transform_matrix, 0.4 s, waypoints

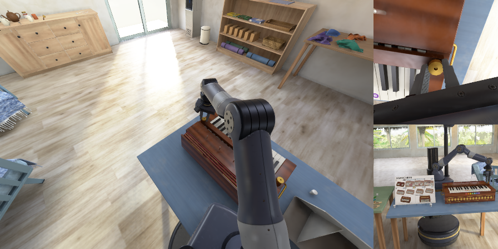R 486 442 173, 0 0 -100, -25 97 0, 26. Base. Camera 1 201 775, 50 38 -78, 61 -79 0
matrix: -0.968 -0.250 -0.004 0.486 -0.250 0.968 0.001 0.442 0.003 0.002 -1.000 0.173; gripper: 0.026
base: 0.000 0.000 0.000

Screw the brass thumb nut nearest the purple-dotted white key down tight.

matrix: -0.818 0.576 -0.002 0.489 0.576 0.818 0.002 0.443 0.003 0.001 -1.000 0.174; gripper: 0.000
